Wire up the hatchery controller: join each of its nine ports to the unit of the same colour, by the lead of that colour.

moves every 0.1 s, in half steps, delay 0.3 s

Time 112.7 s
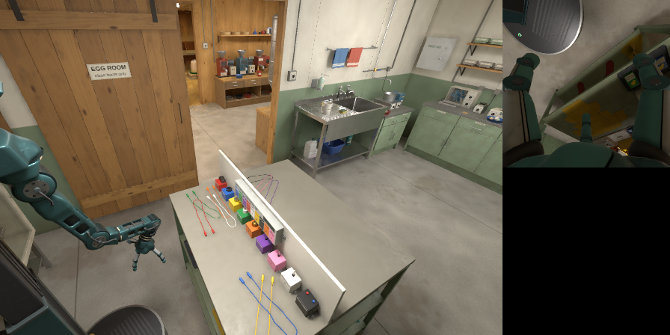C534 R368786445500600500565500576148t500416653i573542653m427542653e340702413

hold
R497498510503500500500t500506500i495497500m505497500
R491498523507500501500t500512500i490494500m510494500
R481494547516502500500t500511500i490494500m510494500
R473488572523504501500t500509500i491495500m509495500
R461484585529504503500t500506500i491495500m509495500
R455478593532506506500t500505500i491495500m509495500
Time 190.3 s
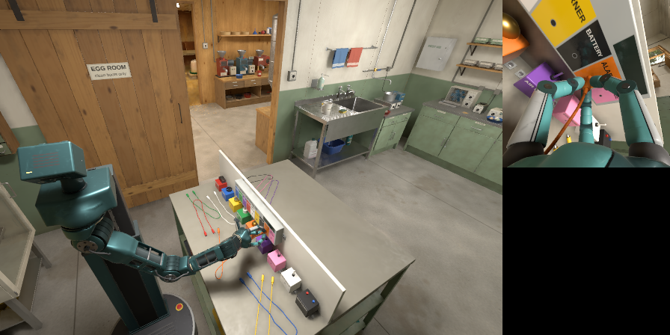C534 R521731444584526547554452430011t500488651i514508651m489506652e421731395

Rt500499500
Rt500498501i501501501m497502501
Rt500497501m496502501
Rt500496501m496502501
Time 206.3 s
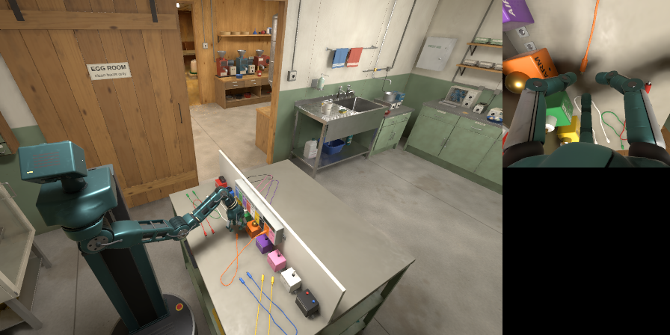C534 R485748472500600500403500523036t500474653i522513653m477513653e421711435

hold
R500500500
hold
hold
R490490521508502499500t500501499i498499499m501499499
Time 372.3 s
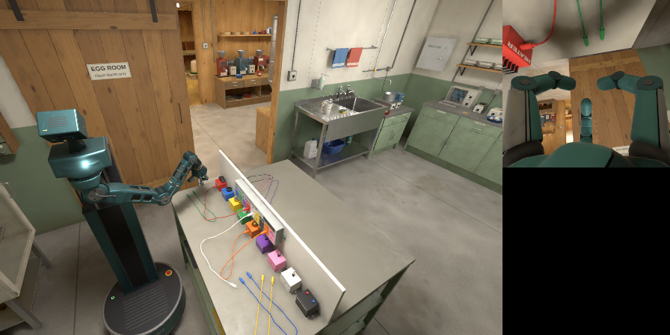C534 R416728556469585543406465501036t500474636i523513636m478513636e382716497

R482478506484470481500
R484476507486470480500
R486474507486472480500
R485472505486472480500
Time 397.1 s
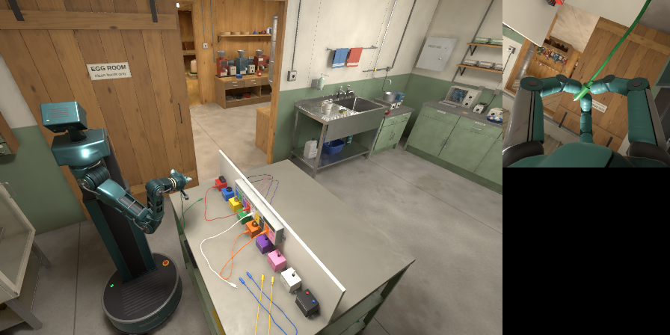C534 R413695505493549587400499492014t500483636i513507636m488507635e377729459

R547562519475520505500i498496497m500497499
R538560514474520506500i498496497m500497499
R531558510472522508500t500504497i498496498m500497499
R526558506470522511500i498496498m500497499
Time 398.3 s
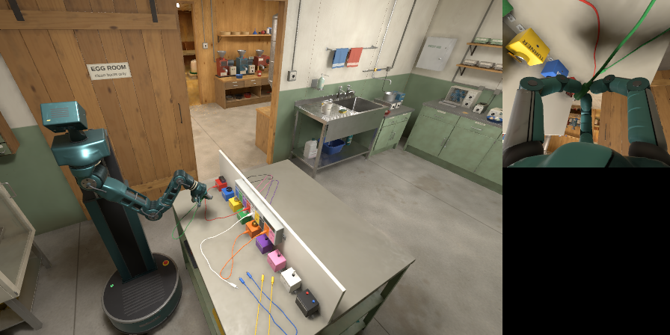C534 R437735512510590543408492538014t500483636i513507635m488507635e373731484

R526560506470520511500i498496498m500497499
R526556506472520511500i498496498m500497499
R523554507474520509500i498496498m500497499
R517544504478516507500i498496498m500497499
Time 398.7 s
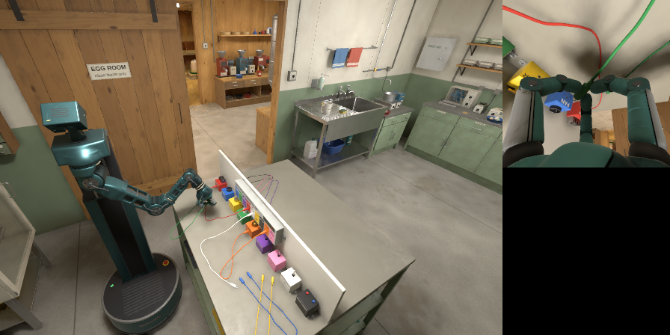C534 R443748513506598520416494553014t500483636i513507635m488507635e374728492

R513532503485512505500i498496498m500497499
R507516501492506503500i498497499m500497500
R503506500t500503498i499498499m499498500
Ri499498499m500498500
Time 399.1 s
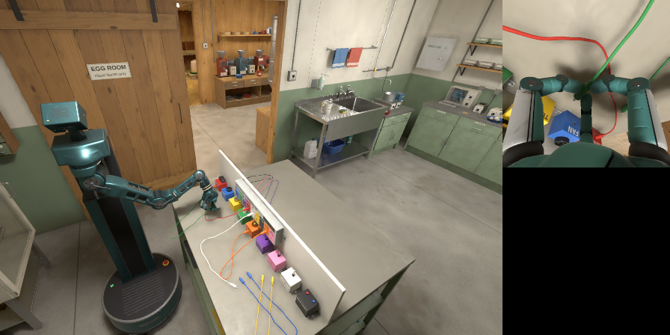C534 R447759514501600502423499564014t500483636i513507635m488507635e377723497

Ri499497499m500498500
Ri499497499m500498500
Ri499497498m500498499
Ri498497498m500498499
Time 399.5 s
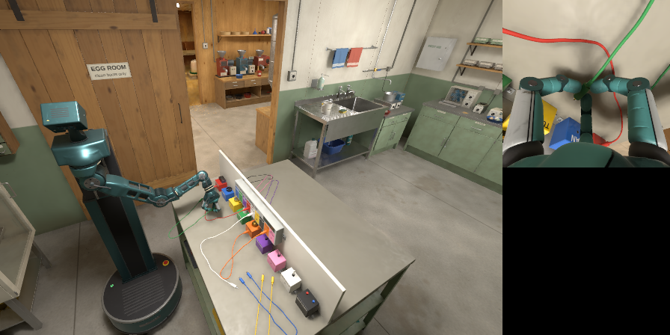C534 R448760514500600500424500566015t500483636i513508636m487507636e378722498

Ri499497498m500498499
R500500500i499497499m500498500
R507506504i499497499m500498500
R518514510i499497499m500498500
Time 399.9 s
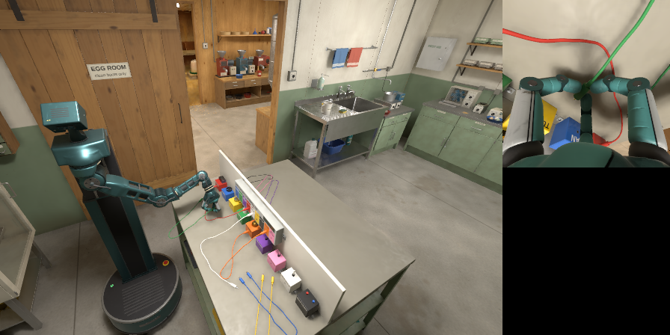C534 R448760514500600500424500566014t500483636i513508635m487507636e378722498

R530524515i499497499m500498499
R537530518i499497499m500498499
R531532516i498497499m500497499
R521530513i498497498m501497499
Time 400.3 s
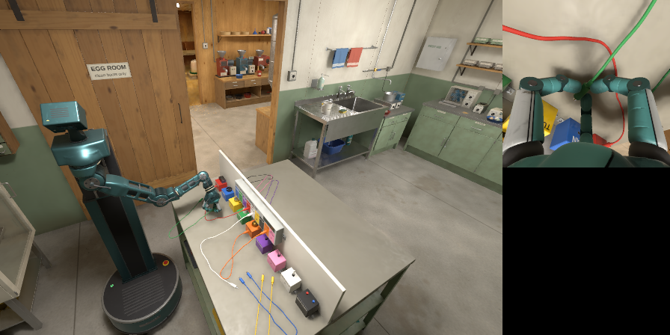C534 R450762515500600500424500566015t500483636i513508636m487507636e380719499

R512524508t500504498i497496498m501497499
R506518502t500503498i498497498m501497499
Rt500501499i499499499m500499499
R501504498t500499500i501500500m499500500
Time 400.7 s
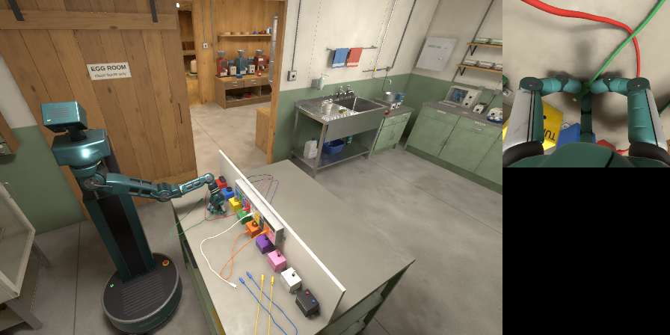C534 R456769518499600500424500565014t500483636i513508636m488507635e384713501

Rt500499500i501501500m498501500
Rt500498500i502501500m498501500
Rt500498500i503501500m497502500
Rt500495499i505503500m494503500
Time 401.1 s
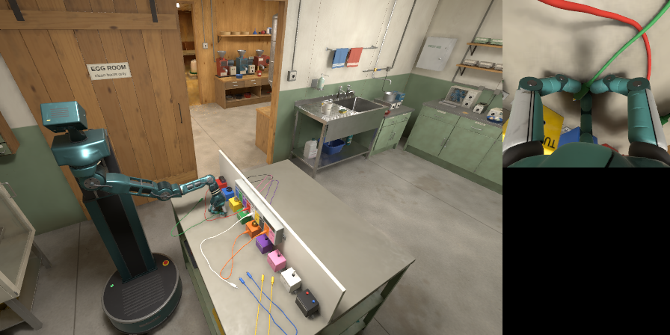C534 R457771518500600500424500565016t500482636i514508636m487507635e384712501

Rt500495500i507504501m493504501
hold
Rt500498501
hold
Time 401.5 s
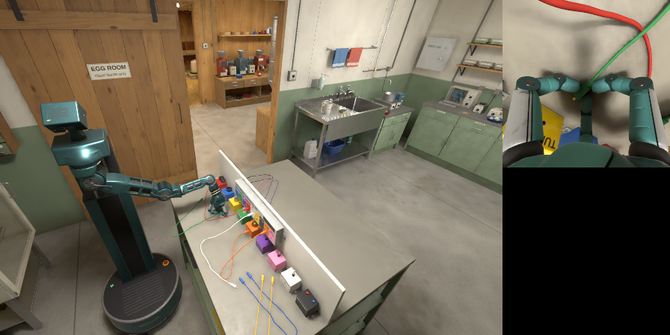C534 R457771518500600500424500566025t500478636i517510636m483510635e384712501

hold
hold
hold
hold
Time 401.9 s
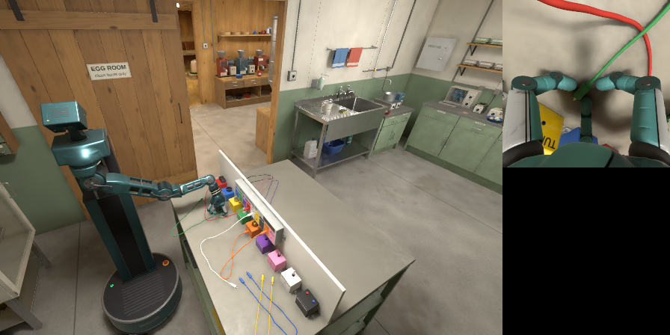C534 R457771518500600500424500566033t500475637i522513637m479512636e384712501

hold
R497486500t500499500i501501500m498501500
R496470499
R493452496
R487440491
R479434487
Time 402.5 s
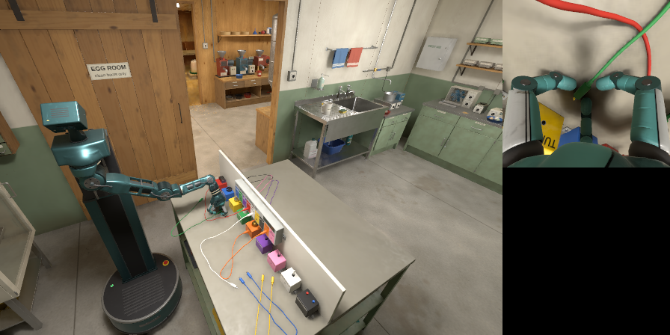C534 R457769518500600500424500566035t500474637i522513637m478513636e384713501

R473434485
R476442488
R482458490
R491478495
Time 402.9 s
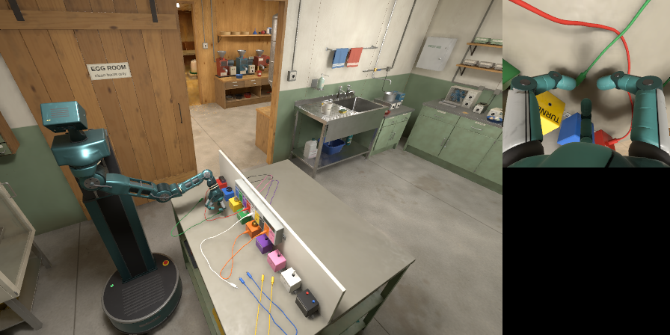C534 R454758517500600500424500566036t500474637i523513637m477513636e382715500

hold
hold
R500500500
hold
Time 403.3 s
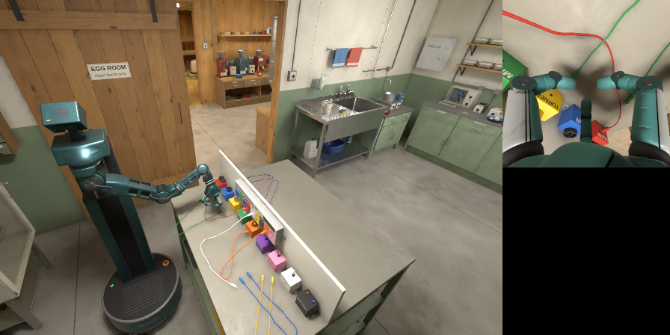C534 R450749515500600500424500566036t500474637i523513637m477513636e382716500

hold
Rt500498502i502501502m498501502
Rt500486511i512507511m488507511
Rt500468516i530518517m470517517
Rt500451513i541523513m460523514
Ri536521504m464521505
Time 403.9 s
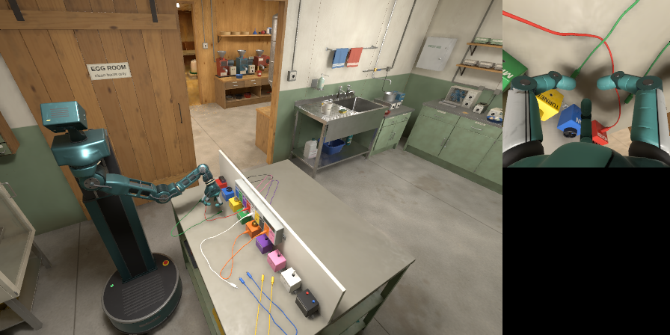C534 R450749515500600500424500566039t500472638i524514638m476514638e382716500

Rt500474499i522513499m477513499
Ri510506498
hold
hold
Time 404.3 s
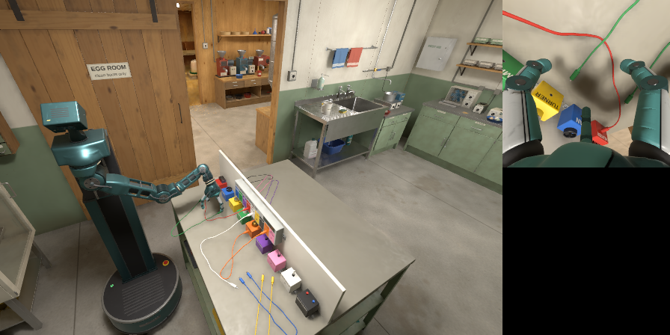C534 R450749515500600500424500566137t500423654i567539654m433539654e382716500

R499492504506504500500t500510500i495497500m505497500
R499482510513506498500t500513500i490494500m510494500
R501468517520510496500t500511500i490494500
R500458521525512495500t500507499i491495499m508495499
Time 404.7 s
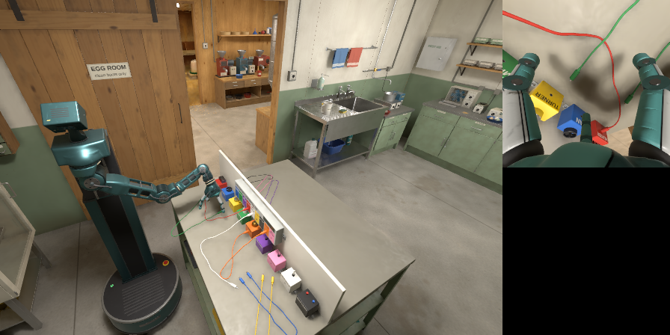C534 R450749515500600500425500566148t500416653i573542653m427542653e382716500

R502452525531514495500t500505499i491495499m509495499
R502450525534516494500t500504500i490494500m509495500
R502448525536516494500t500505500i489494500m510494500
R501448527535516493500t500507500i489494500m511494500
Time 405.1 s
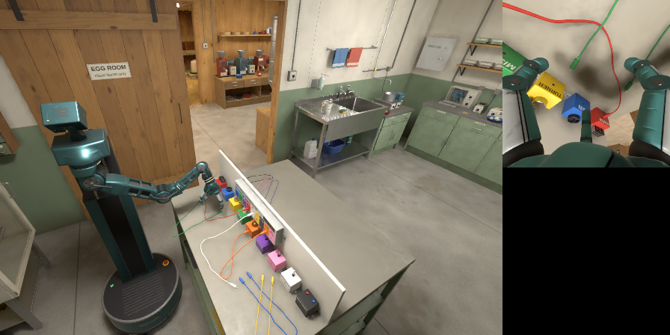C534 R450742519504599516430491571122t500431653i560534652m439535653e383715498

R501450527534516494500t500508500i489494500m510494500
R501450530534516494500t500508500i489494500m510494500
R501450530534516494500t500508500i490494500m510494500
R501452527534516494500t500508500i490494500m510494500
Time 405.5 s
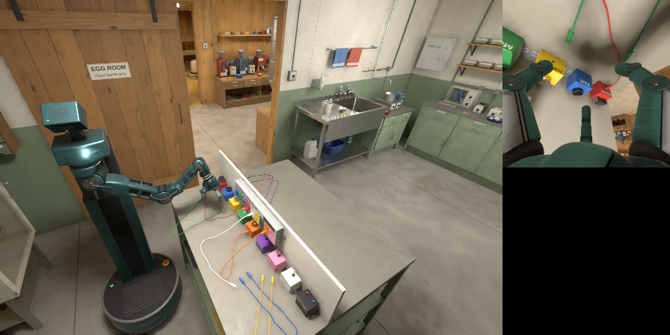C534 R451732525510592537437478574101t500437652i548528652m450529653e385714497

R501452527534516494500t500509500i490494500m510494500
R501452527535516496500t500511500i490494500m511494500
R501452530535516493500t500512500i490494500m511494500
R501452530535516493500t500512500i490494500m511494500
